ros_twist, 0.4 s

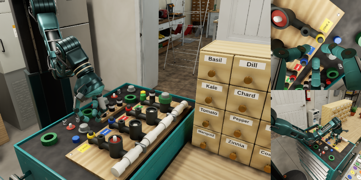R 619 -64 107, -1 -1 -100, -95 -32 1, 27, tips 0 -21 152, 19 11 153, -19 11 153. Base. Camera 1226 -330 504, -73 54 -42, 61 79 -4

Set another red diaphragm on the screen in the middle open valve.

twist: {linear: {x: -0.226, y: -0.044, z: -0.081}, angular: {x: 0.02, y: -0.02, z: 0.02}}
gripper: {position: 0.027}
thumb: {thumb_x: 0.000, thumb_y: 0.000, thumb_z: 0.000}
index: {index_x: 0.000, index_y: 0.000, index_z: 0.000}
middle: {middle_x: 0.000, middle_y: 0.000, middle_z: 0.000}
cmd_vel: {linear: {x: 0.000, y: 0.000}, angular: {z: 0.000}}
